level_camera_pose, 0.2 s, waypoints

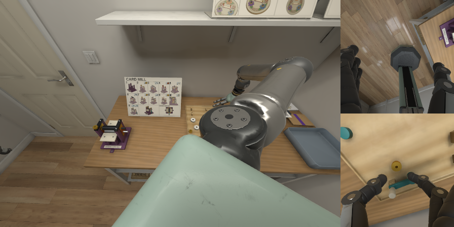R 439 626 609, -2 100 2, -93 -2 38, 37, tips 0 -28 145, 23 102 129, 0 27 147, -23 102 129. L -551 331 85, 0 100 0, 59 0 81, 126, tips 0 76 145, 23 -74 147, 0 -74 147, -23 -74 147. Base. Head -54 48. Camera 704, 0 75 67, 100 0 0
R610657402498600502407498538037t500500500i500500500m500500500r500500500 L362583271500600500559500581126t500500500i500500500m500500500r500500500 B500500500 E500500

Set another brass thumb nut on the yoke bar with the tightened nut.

R610661402498600502409498541037i500499500m500500499r500500501
